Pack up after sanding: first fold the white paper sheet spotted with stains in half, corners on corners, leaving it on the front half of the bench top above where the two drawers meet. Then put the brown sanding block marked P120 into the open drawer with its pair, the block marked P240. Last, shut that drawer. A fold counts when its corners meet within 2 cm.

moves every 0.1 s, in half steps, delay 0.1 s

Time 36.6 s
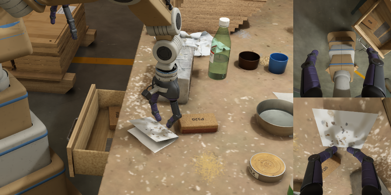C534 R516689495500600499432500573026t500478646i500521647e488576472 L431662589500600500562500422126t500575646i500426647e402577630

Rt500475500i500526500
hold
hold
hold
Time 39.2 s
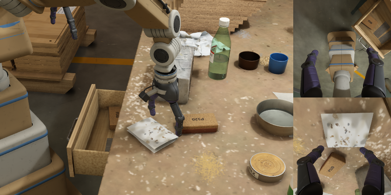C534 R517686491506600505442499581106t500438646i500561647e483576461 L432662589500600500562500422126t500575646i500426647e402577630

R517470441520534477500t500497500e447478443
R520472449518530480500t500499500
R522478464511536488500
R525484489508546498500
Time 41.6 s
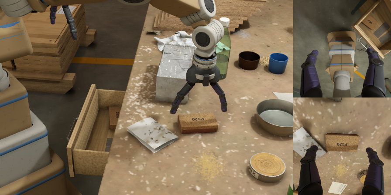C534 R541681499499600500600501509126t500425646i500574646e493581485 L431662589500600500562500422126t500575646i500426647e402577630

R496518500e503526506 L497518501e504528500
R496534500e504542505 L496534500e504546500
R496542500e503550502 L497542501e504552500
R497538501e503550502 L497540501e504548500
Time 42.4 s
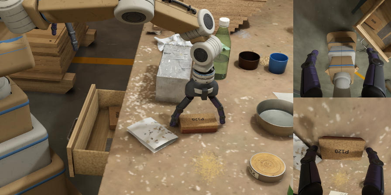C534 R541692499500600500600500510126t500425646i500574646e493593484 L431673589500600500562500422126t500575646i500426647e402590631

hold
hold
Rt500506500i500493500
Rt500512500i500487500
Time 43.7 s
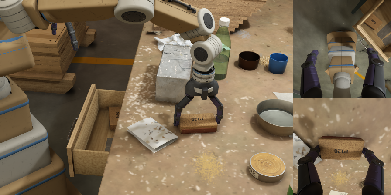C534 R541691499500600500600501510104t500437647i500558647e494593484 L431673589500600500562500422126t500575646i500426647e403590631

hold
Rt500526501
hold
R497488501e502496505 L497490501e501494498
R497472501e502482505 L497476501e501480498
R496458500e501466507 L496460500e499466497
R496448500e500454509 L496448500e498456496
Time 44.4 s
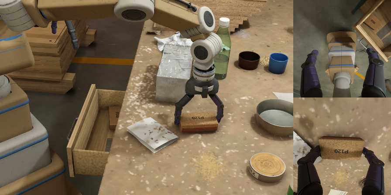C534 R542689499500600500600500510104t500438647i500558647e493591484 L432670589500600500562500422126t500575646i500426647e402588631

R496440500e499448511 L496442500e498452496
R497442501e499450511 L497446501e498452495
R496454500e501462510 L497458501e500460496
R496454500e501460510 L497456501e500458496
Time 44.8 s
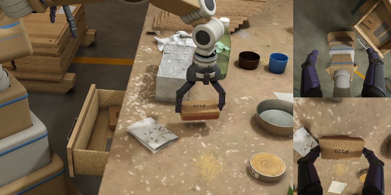C534 R542678499500600500600500510104t500438647i500558647e493579485 L431659589500600500562500422126t500575646i500426647e402578631

R497454501e501458510 L496454500e500458496
R496450500e500456509 L496452500e499456497
R494456499e501462507 L496458500e499460497
R495462502e501468510 L497464501e502466497
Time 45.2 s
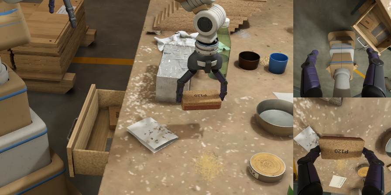C534 R542669499500600500600500510104t500438647i500558647e493569486 L431650589500600500562500422126t500575646i500426647e402568630

R497472501e503474511 L497474501e502472497
hold
R496494500
hold
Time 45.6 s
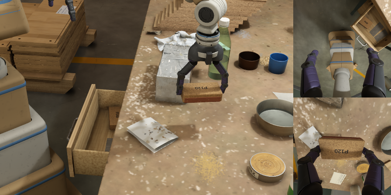C534 R542664499500600500600501510104t500438647i500558647e493563487 L432645589500600500562500422126t500575646i500426647e402563630

hold
hold
hold
R498492496
R498486483500502500500
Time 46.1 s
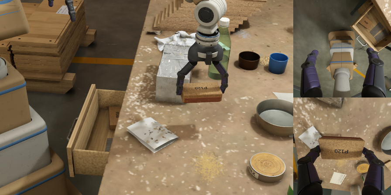C534 R541664499500600500600500510104t500438647i500558647e493563486 L432645589500600500562500422126t500575646i500426647e402563630

R500478468
R501470450500502500500
R498464439500504500500
R493462427
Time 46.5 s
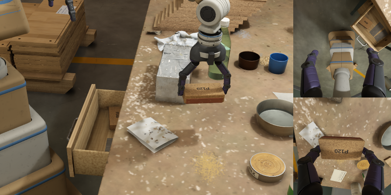C534 R542661493499600500600500508104t500438647i500558647e492562483 L432645589500600500562500422126t500575646i500426647e402563630

R485462420500504500500
R478466416
R468474419498504499500e478482450
R459482422e474484448
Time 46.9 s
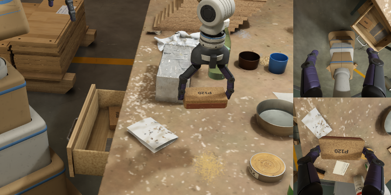C534 R540654476500600501600500506104t500438647i500558647e488558472 L432645589500600500562500422126t500575646i500426647e402563630

R453490432
R448498441
R447504452499498502500
R446510462499496502500
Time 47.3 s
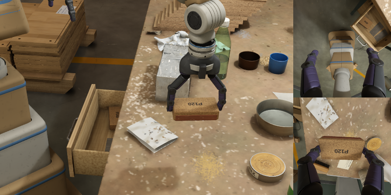C534 R532652462500600501600500505104t500438647i500558647e480555459 L431645589500600500562500422126t500575646i500426647e402563630

R444514473499496502500
R442518481500494500500
R442520488500492500500
R435528497500486500500e473512466
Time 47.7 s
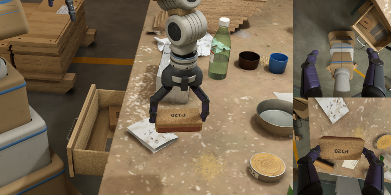C534 R521656455500600501600500508104t500438647i500558647e473556449 L432645589500600500562500422126t500575646i500426647e402563630

R421540513497478501500e474514469
R403556541499466502500e480518475
R390564576499450502500e494536483
R396556602502438501500e503566483
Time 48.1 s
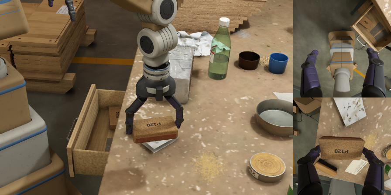C534 R505666459500600500597500524104t500438647i500558647e467558442 L431645589500600500562500422126t500575646i500426647e402563630

R420538604502436501500e510586490
R446520596500438500500e521586503
R464508580500446500500e527572518
R472500574500448500500
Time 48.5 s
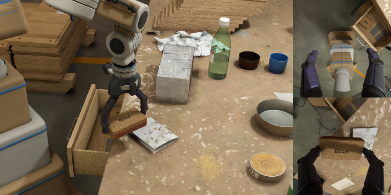C534 R488675479500600500577500564104t500438647i500558647e469573440 L431645589500600500562500422126t500575646i500426647e402563630

R478494563500452500500
R484490557500454500500e531538531
R487488550500456500500e530524536
R495484545500458500500e529516537
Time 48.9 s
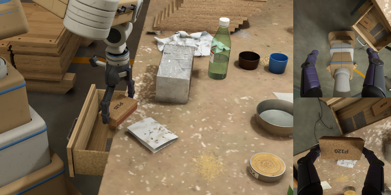C534 R484675493500600500549500587104t500438647i500558647e474584446 L432645589500600500562500422126t500575646i500426647e402563630

R497484537499464502500e525512533
R498486531500470500500e521504528
R498486524500474500500
R498486520500480500500
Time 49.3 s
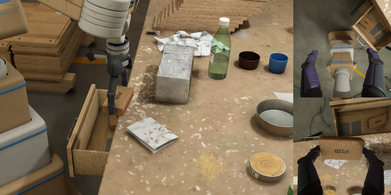C534 R483672501500600500523500597104t500438647i500558647e480586453 L432645589500600500562500422126t500575646i500426647e402563630

R499490513500486500500
R498494508500492500500
hold
R497496501
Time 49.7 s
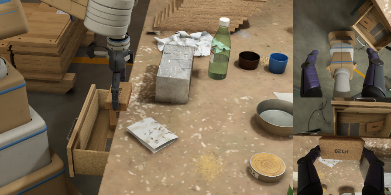C534 R484671504500600500512500599104t500438647i500558647e481587455 L432645589500600500562500422126t500575646i500426647e402563630

hold
hold
R479508516e511504518
R459522532e522508538
R443532548501500498500e531514559
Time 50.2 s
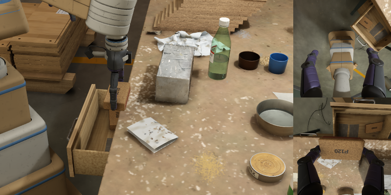C534 R481673507499600500512500599104t500438647i500558647e482587457 L432645589500600500562500422126t500575646i500426647e402563630

R434538555e534520577
R432550556e533526592
R436560551e523536593
R453576538e506550566
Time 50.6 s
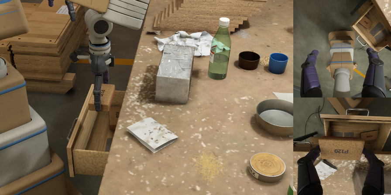C534 R469683518500600500512500599104t500438647i500558647e489591472 L432645589500600500562500422126t500575646i500426647e402563630

R471588523e490560534
R484584507e482558508
R493572501501500498500
R499542497
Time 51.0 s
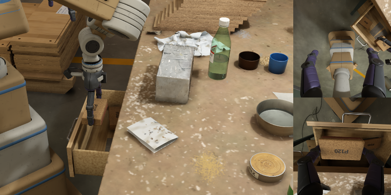C534 R463701522500600499512501599104t500438647i500558647e489603483 L432645589500600500562500422126t500575646i500426647e402563630

hold
hold
R497496501
R497502501
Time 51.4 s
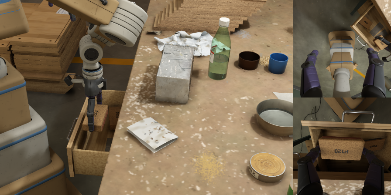C534 R464705522501600500512500599104t500438647i500558647e487606482 L431645589500600500562500422126t500575646i500426647e402563630

R497526501
R496552502
R497570501
R497578501
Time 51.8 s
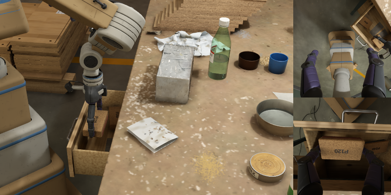C534 R463713522500600500512500599104t500438647i500558647e486610483 L432645589500600500562500422126t500575646i500426647e402563630

R497572501
R497564501e483532518
R498552499e486524517
R498544499
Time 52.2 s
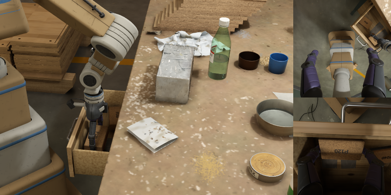C534 R463728522500600500512500599104t500438647i500558647e482618486 L432645589500600500562500422126t500575646i500426647e402563630

R497530501
R496518500
R498508499
hold
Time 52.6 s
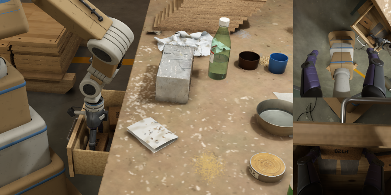C534 R463735522500600500512500599104t500438647i500558647e479622489 L432645589500600500562500422126t500575646i500426647e402563630

hold
R497496501500498500500
hold
hold
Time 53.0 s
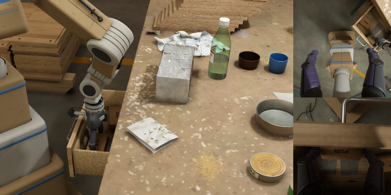C534 R463735522500600500511500599104t500438647i500558647e479622489 L432645589500600500562500422126t500575646i500426647e402563630

Rt500519501i500470499
Rt500507501i500490501
Rt500499500i500501500
Rt500497500i500503500
Rt500495500i500504500
Rt500495500i500509500
Rt500495500
Rt500498500i500505500
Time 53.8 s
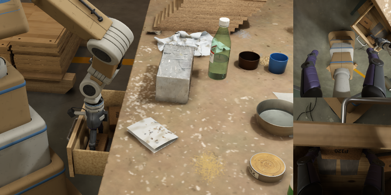C534 R463735522500600500511500599115t500432646i500564647e479622489 L432645589500600500562500422126t500575646i500426647e402563630

hold
Rt500501500
R498494499
R498476499
R497456501
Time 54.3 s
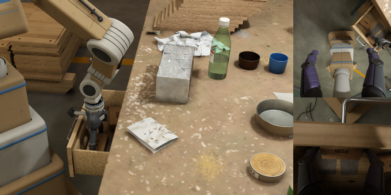C534 R463735522500600500511500599122t500430646i500569647e479622489 L432645589500600500562500422126t500575646i500426647e402563630

R497434501
R499420502
R497406501e527452485
R488402500e526454491
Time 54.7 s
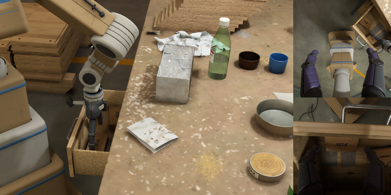C534 R463723522501600500511499599122t500430646i500569647e483616484 L432645589500600500562500422126t500575646i500426647e402563630

R458420497498500496500e514478508
R426448493498500492500e501510535
R404478491497500489500
R399504491498500487500e469562595
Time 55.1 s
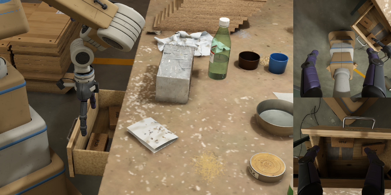C534 R456707521503600500511499599122t500430646i500569647e486611485 L432645589500600500562500422126t500575646i500426647e402563630

R421540494498500487500e459566573
R449570496499500490500e456558533
R479582497498500492500e469540503
R500574496499500493500e480522498
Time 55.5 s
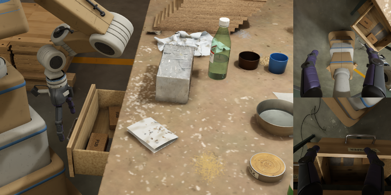C534 R440714520512599499511500599122t500430646i500569647e478624499 L431645589500600500562500422126t500575646i500426647e402563630

R522544498500500491500e493506496
R533518498500500488500e502498497
R541502496498500483500
R547498494498500478500
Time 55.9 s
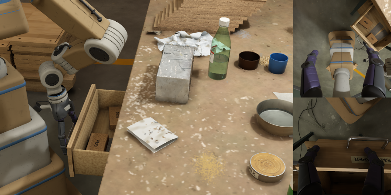C534 R444725519519598498511500599122t500430646i500569647e476627499 L432645589500600500562500422126t500575646i500426647e402563630

R564498493499500469500
R575498494497500464500
R580500493496500463500
R581500491495500460500
